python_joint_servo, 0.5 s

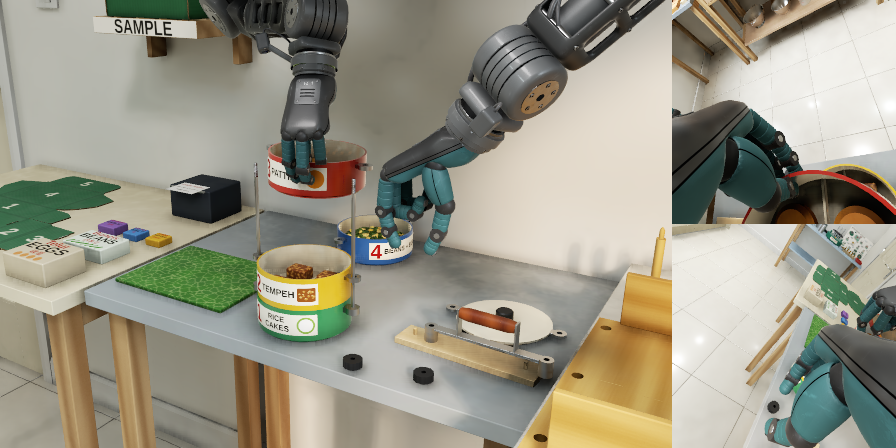R joints -55 92 -59 132 -84 -19 69, -99 -261 1001, 0 0 -100, -1 100 0, 16, tips 15 25 124, 15 69 126, 6 43 74, -10 41 66. L joints 45 11 -117 126 46 -73 -35, 22 -30 1018, 24 7 -97, 89 38 25, 0, tips 16 -39 124, 27 -50 124, 7 -52 125, -10 -43 56. Torso joints 605. Base. Camera -814 -603 1294, 80 50 -33, 53 -85 0
right.servo_j([-0.952, 1.598, -1.037, 2.312, -1.468, -0.339, 1.208])
right.gripper.move(0.016)
right.move_thumb(0.015, 0.025, 0.124)
right.move_index(0.015, 0.069, 0.126)
right.move_middle(0.006, 0.043, 0.074)
right.move_ring(-0.010, 0.041, 0.066)
left.servo_j([0.787, 0.187, -2.037, 2.196, 0.805, -1.278, -0.603])
left.gripper.move(0.000)
left.move_thumb(0.016, -0.039, 0.124)
left.move_index(0.027, -0.050, 0.124)
left.move_middle(0.007, -0.052, 0.125)
left.move_ring(-0.010, -0.043, 0.056)
torso.move(0.605)
base.move(0.000, 0.000, 0.000)

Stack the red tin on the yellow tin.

right.servo_j([-0.952, 1.601, -1.037, 2.315, -1.468, -0.341, 1.209])
left.servo_j([0.681, 0.205, -2.035, 2.215, 0.677, -1.329, -0.557])
left.move_thumb(0.021, -0.076, 0.103)
left.move_index(0.019, -0.036, 0.117)
left.move_middle(0.004, -0.033, 0.113)
torso.move(0.604)
